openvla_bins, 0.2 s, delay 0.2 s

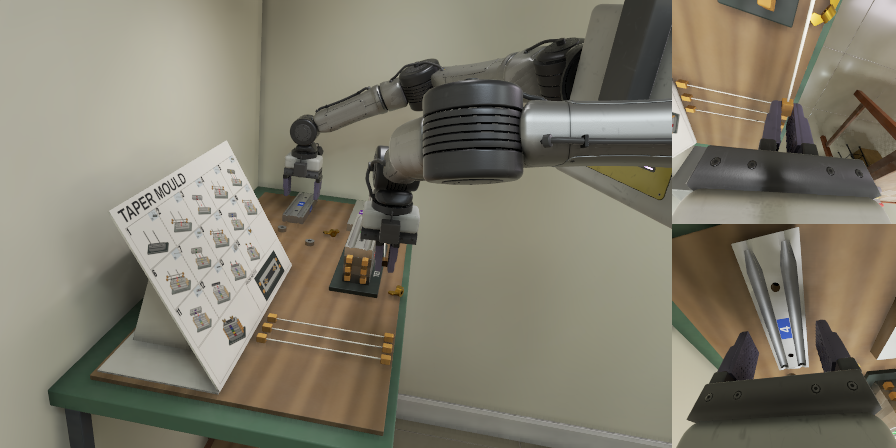R -94 -88 1447, -8 92 38, 98 14 -13, 72. L 87 67 934, -8 92 39, 99 11 -6, 11. Base. Camera 542, 8 -92 -38

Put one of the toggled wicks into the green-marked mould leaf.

128 128 128 128 128 128 195 119 119 147 128 131 129 19 128 128 128
